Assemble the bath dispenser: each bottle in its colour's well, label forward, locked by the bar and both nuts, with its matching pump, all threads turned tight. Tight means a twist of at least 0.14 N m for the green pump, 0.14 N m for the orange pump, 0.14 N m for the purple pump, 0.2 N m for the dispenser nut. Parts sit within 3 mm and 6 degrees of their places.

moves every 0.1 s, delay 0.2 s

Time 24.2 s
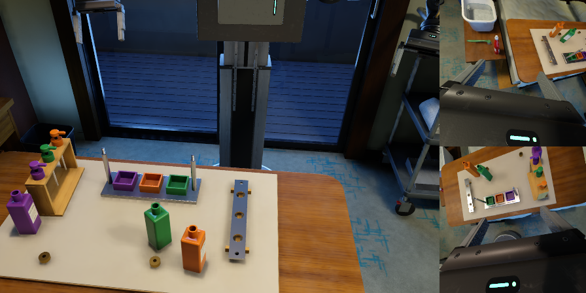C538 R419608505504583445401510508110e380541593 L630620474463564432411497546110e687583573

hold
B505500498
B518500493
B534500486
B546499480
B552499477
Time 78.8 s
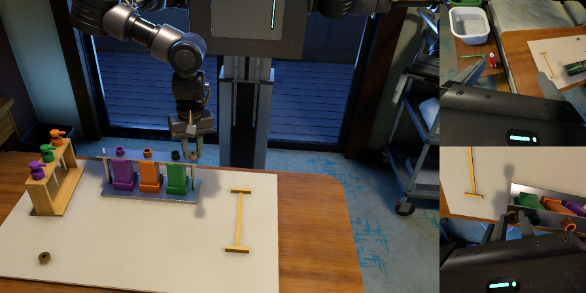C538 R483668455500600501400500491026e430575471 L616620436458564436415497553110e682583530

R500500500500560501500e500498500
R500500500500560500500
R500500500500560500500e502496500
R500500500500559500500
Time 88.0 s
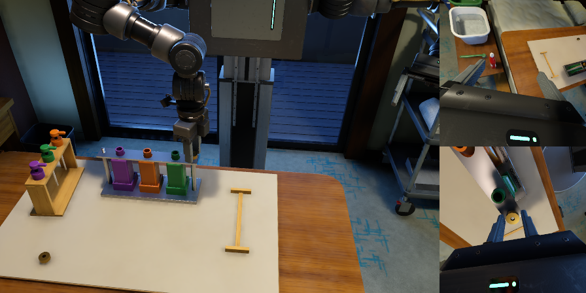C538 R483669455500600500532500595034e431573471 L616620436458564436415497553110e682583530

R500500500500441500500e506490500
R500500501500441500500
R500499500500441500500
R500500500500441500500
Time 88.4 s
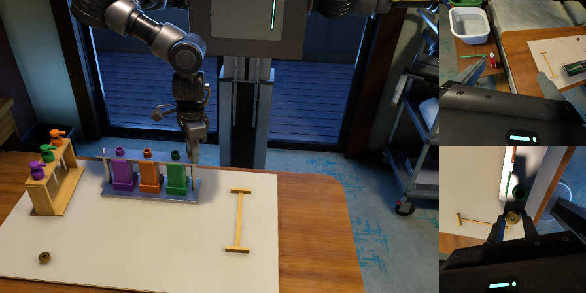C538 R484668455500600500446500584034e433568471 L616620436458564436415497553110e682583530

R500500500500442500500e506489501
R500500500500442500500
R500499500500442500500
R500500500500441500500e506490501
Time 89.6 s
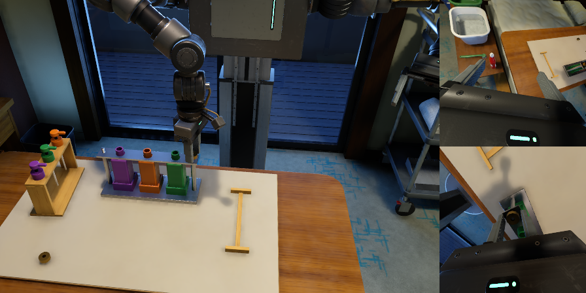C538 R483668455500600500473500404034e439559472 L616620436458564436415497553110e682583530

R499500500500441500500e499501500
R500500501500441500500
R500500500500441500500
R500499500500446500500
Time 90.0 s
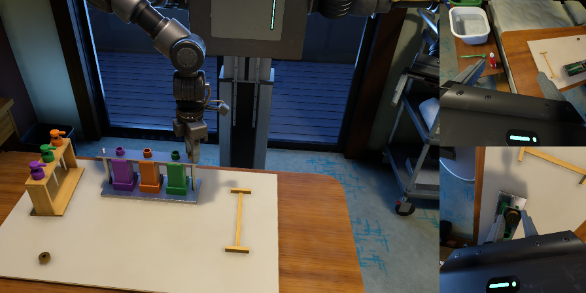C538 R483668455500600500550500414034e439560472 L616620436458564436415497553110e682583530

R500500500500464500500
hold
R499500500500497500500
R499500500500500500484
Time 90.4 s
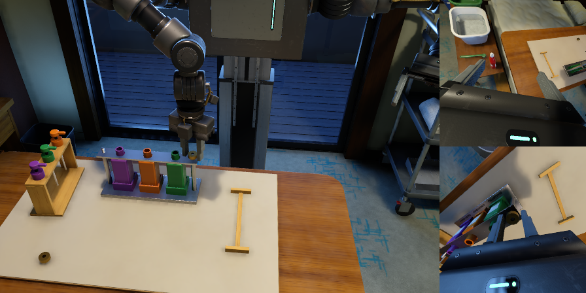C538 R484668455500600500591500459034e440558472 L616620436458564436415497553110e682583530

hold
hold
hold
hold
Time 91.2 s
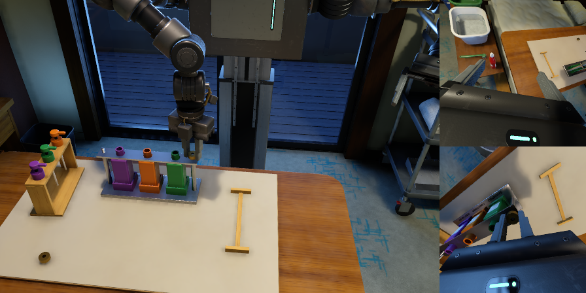C538 R483668455500600500587500451024e439559472 L616620436458564436415497553110e682583530

R500500500500558500500
R500500500500558500500
R500500500500559500500e494508499
R500500500500559500500
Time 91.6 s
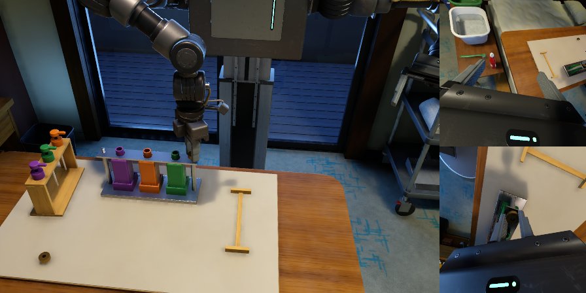C538 R483669455500600500527500404024e436563472 L616620436458564436415497553110e682583530

R500500500500558500500
R500500500500559500500
R500500500500558500500e494507500
R500500500499558500500
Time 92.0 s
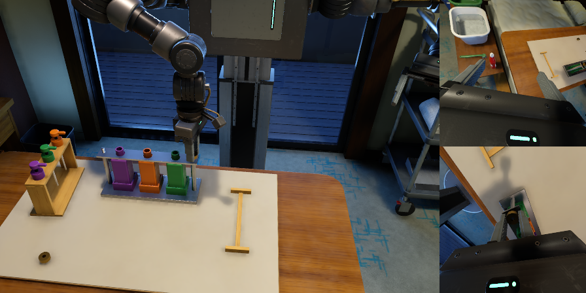C538 R483669455500600500450500413024e434567471 L616620436458564436415497553110e682583530

R500500500499558500500
R500500500500558500500
R500500500500558500500
R500500500499558500500e496506500
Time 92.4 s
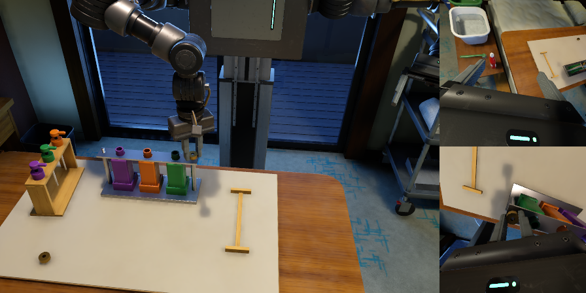C538 R483669455500600500406500466024e433570471 L616620436458564436415497553110e682583530

R500500500500558500500
R500500500500558500500
R500500500500559500500e497505500
R500500500500558500500e501496500
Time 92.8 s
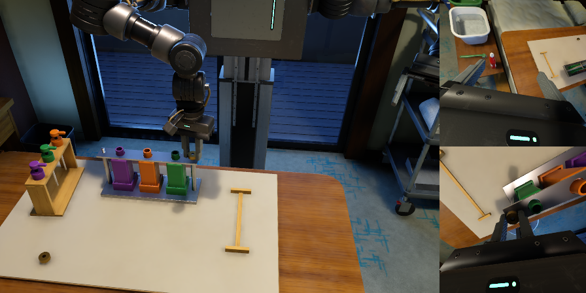C538 R483669455500600500410500543024e431573471 L616620436458564436415497553110e682583530

R500500500500558500500
R500500500500558500500
R500500500500558500500e500499500
R500500500500559500500e503495500
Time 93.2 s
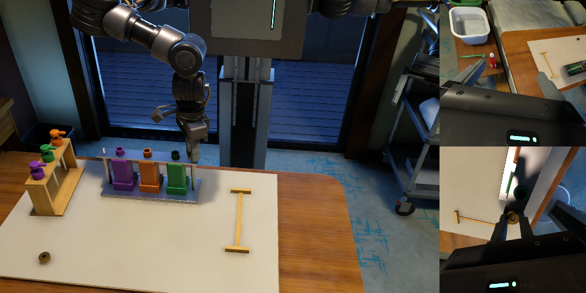C538 R483669455500600500477500597024e430575471 L616620436458564436415497553110e682583530

R500500500500559500500
R500500500500558500500e499503500
R500500500500559500500e502496500
R500500500500558500500
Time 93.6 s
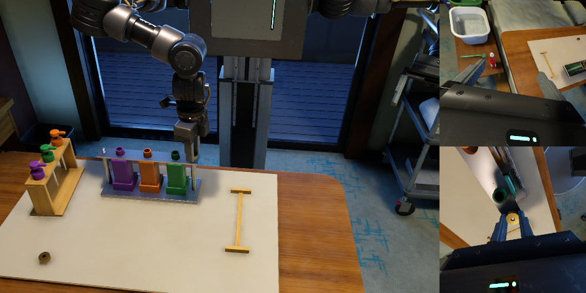C538 R483669455500600500554500584024e430575471 L616620436458564436415497553110e682583530

R500500500500555500510
R500500500500536500500
R500500500500516500500
hold
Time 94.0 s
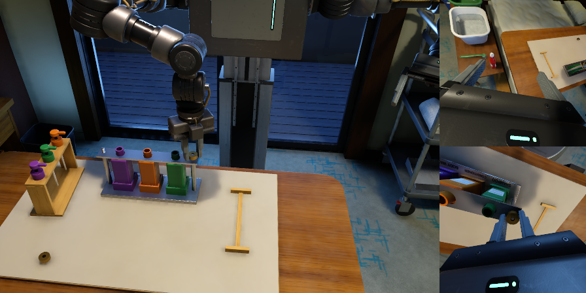C538 R484669454500600500594500534033e430575471 L616620436458564436415497553110e682584530

R500500501500496500500
R500500501500478500500e503493500
R499500500500457500500
R500499500500445500500
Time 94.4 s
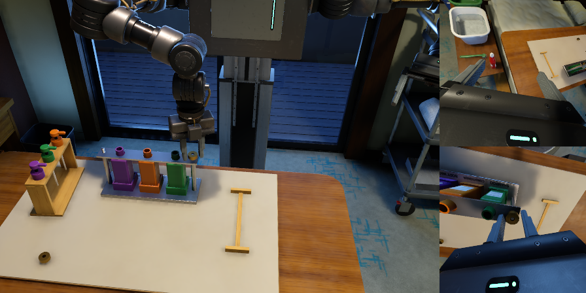C538 R484669455500600500593500537034e431575471 L616620436458564436415497553110e682583530

R500500500500442500500
R500500500500441500500e506489500
R500500500500441500500
R500499500500442500500
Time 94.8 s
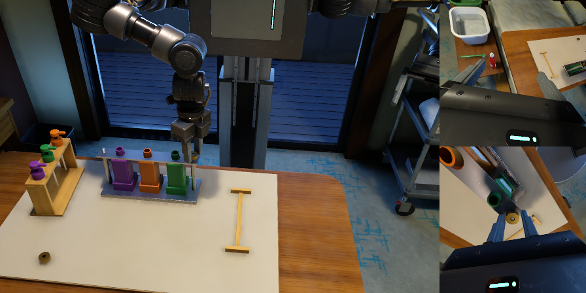C538 R483669455500600500540500591034e432571471 L616620436458564436415497553110e682583530

R500500501500441500500
R499500500500441500500e506489501
R500500500500442500500
R500499500500442500500
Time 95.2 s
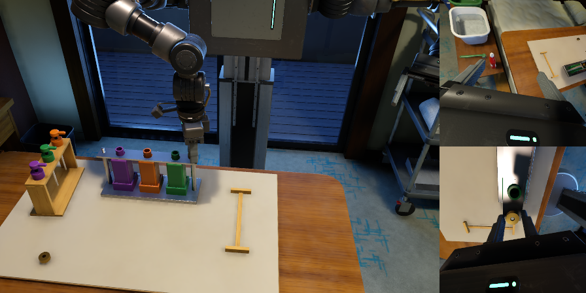C538 R484669455500600500472500596034e433569471 L616620436458564436415497553110e682583530

R500499500500442500500
R500500500500442500500e506489501
R500500500500441500500
R500499500500441500500
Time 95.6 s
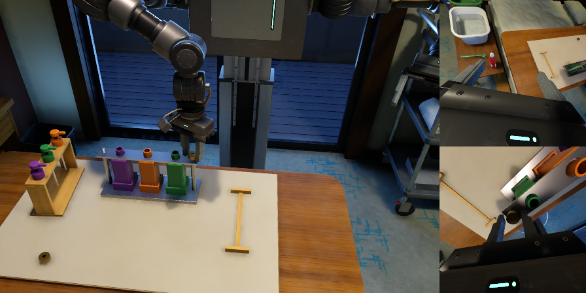C538 R484669455500600500407500538034e436564472 L616620436458564436415497553110e682583530

R500500501500441500500
R500500500500442500500e500499500
R499500500500441500500
R499500500500442499500
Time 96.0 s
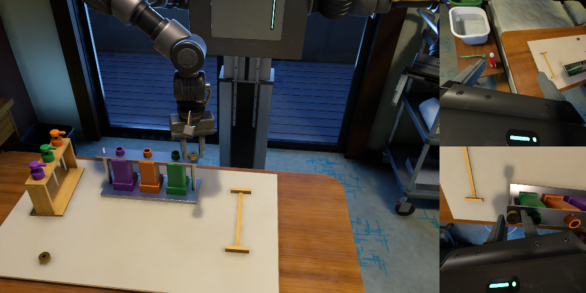C538 R484669455500600500408500460034e438561472 L616620436458564436415497553110e682583530

R499500500500441500500e498498501
R500500501500442500500
R500500501500441500500
R500499500500441500500e499501500
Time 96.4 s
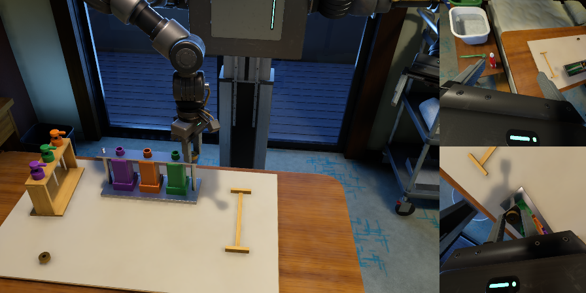C538 R483669455500600500465500407034e438561472 L616620436458564436415497553110e682583530

R500500500500445500500
R500500500500464500500
R500500500500485500500
hold
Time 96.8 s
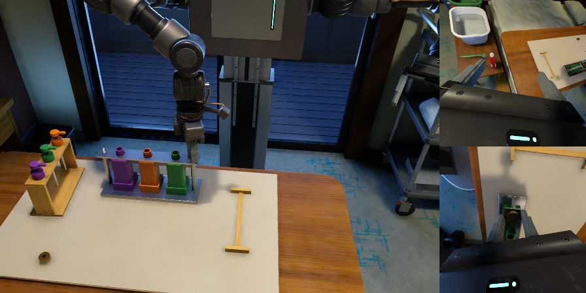C538 R483669455500600500529500404034e438561472 L616620436458564436415497553110e682583530

R500500500500500500484
hold
hold
hold
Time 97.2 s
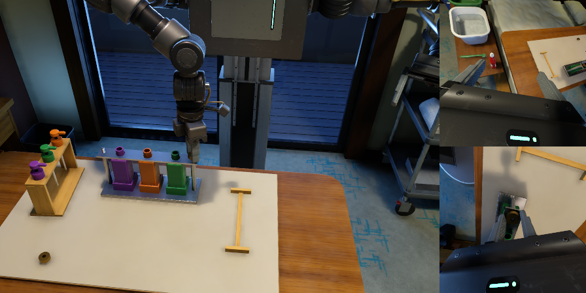C538 R484669455500600500536500407025e438560472 L616620436458564436415497553110e682583530

hold
R499500500500500500492
hold
hold
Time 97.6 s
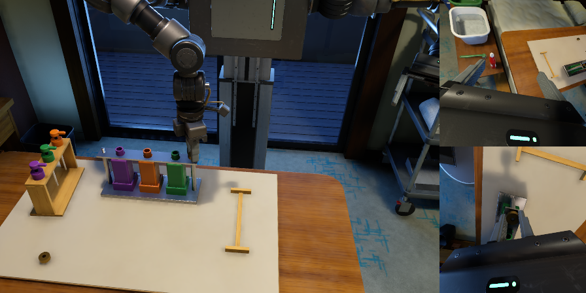C538 R484669455500600500536500407025e438560472 L616620436458564436415497553110e682583530

R500500500500522500500
R500500500500545500500
R500500500501557500500
R500500500501558500500
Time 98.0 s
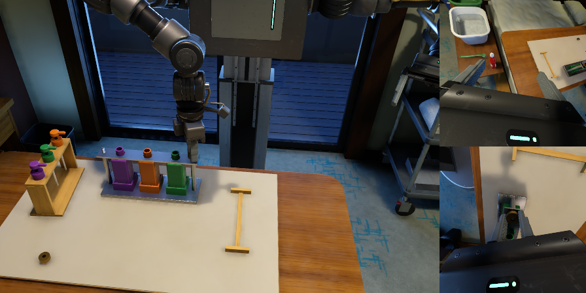C538 R484669455500600500509500400024e437562472 L616620436458564436415497553110e682583530

R500500500500558500500
R500500500500558499500
R500500500500559499500e494508500
R500500501500559499500
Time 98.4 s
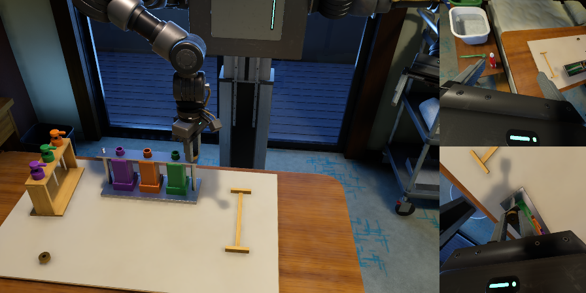C538 R484669455500600500443500418024e435565472 L616620436458564436415497553110e682583530

R500500501500559500500
R500500501500559499500
R500500501500559499500
R500500501500559499500e496509500
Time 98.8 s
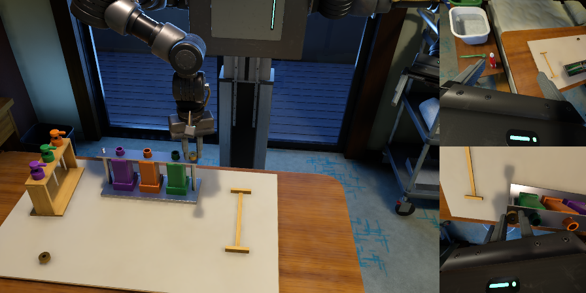C538 R483669454500600500400500494024e432570471 L616620436458564436415497553110e682583530

R500500500500559499500
R500500500500558499500
R500500500500559499500
R500500500500560499500e497508500
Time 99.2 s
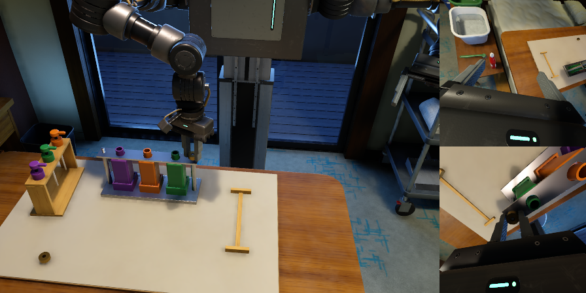C538 R483669454500600500426500567024e431574471 L616620436458564436415497553110e682583530

R500500500500559500500e500497500
R500500500500559500500e502495500
R500500500500559500500
R500500500500559500500e499500500
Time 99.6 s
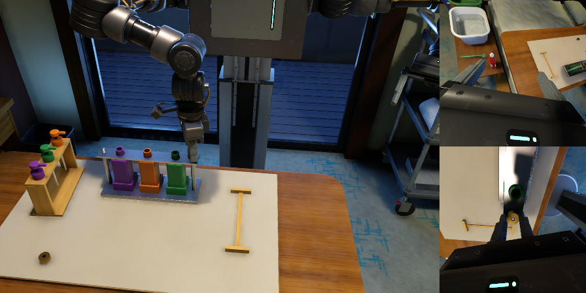C538 R483669455500600500498500600024e430574471 L616620436458564436415497553110e682583530

R500500500500558500500e501495500
R500500500500558500500
R500500500500559500500
R500500500500555500510e496506500
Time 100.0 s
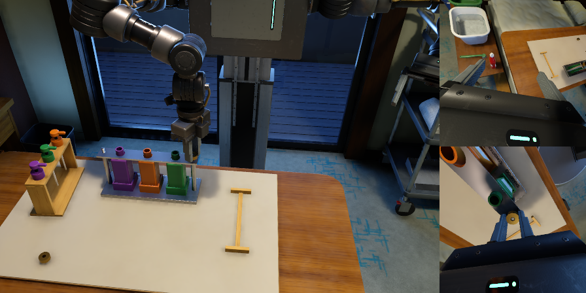C538 R483669455500600500571500571024e431574471 L616620436458564436415497553110e682583530

R500500500500536500500
R500500500500515500500
hold
R500500500500497499500
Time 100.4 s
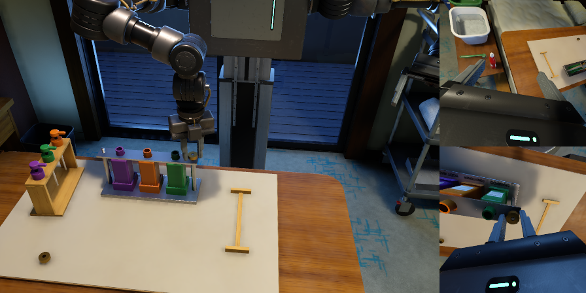C538 R483669455499600500596501526034e430576471 L616620436458564436415497553110e682583530

R500500500500478500500
R500500501500457500500
R500500501500444500500
R500500500500442500500e501489501
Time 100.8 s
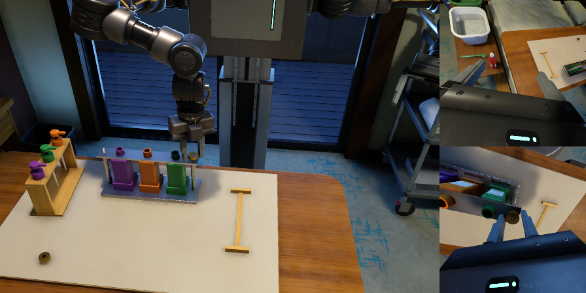C538 R484669454500600500590500543034e430576471 L616620436458564436415497553110e682583530

R500500500500442500500
R500500500499441500500
R500500500500441500500
R500499500500442500500e505490500
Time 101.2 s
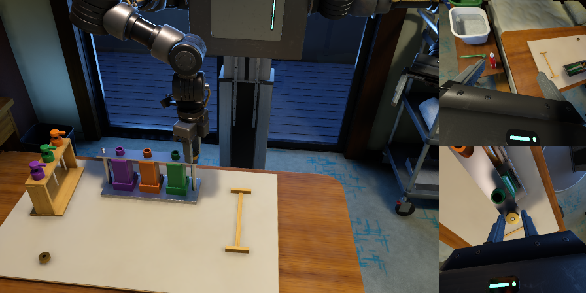C538 R484669455500600500532500595034e431573471 L616620436458564436415497553110e682584530

R500499500500442500500
R500500500499441500500
R500501500499441500500e505490501
R499500500500442500500
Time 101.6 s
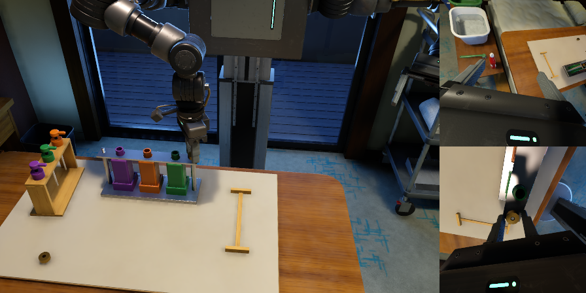C538 R484669455501600500446500584034e433569471 L616620436458564436415497553110e682583530

R500499500500442500500
R500499500500441500500e506489501
R500500501500441500500
R500500501500441500500
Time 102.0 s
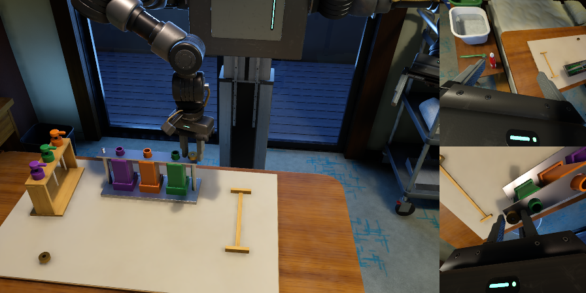C538 R484669454501600500405501530034e434566472 L616620436458564436415497553110e682583530

R500500500500442500500e506489501
R499500500500441500500
R500500500500442500500e502497500
R500500500500442500500
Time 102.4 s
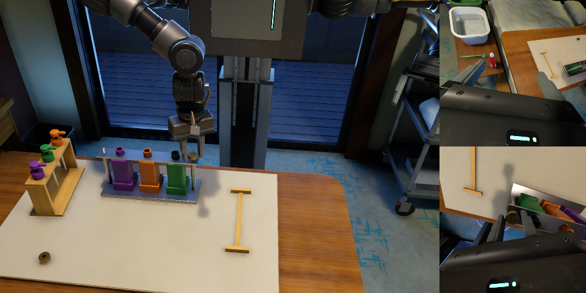C538 R484669455500600501412501452034e437562472 L616620436458564436415497553110e682583530

R499500500500442500500e500500500
R500499500499442500500e498502500
R500500500500441500500
R500500500500445500500
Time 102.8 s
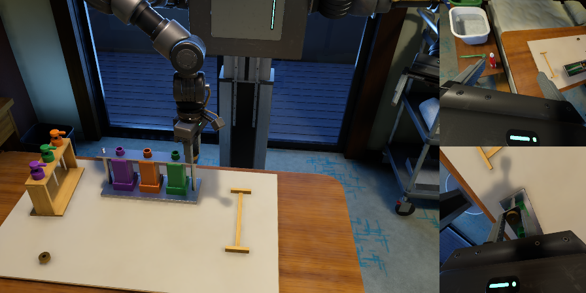C538 R483669454500600500473500404034e439560472 L616620436458564436415497553110e682583530

R500500500500464500500
R500500501500484500500
hold
R499500500500500500484
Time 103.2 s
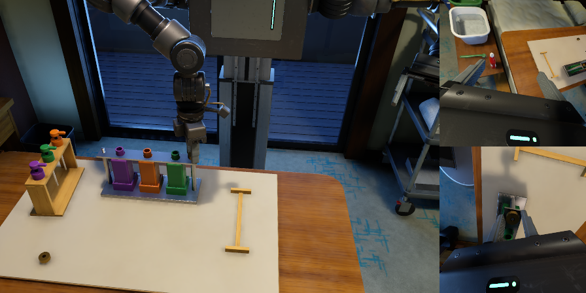C538 R484669455500600500534500406034e439560472 L616620436458564436415497553110e682583530

hold
R500500500
hold
hold
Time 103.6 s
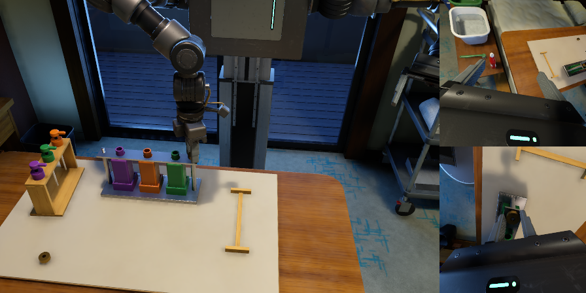C538 R483669455500600500535500406025e439560472 L616620436458564436415497553110e682583530

hold
R500500500500500500492
hold
hold
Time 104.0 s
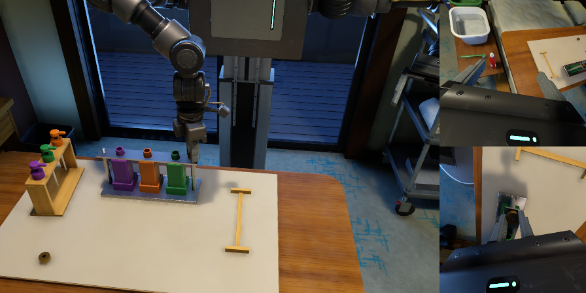C538 R483669455500600500534500406024e439560472 L616620436458564436415497553110e682583530

R500500500500521500500
R500500500500542500500
R500500500500555500500
R500500500500555500500e495508499
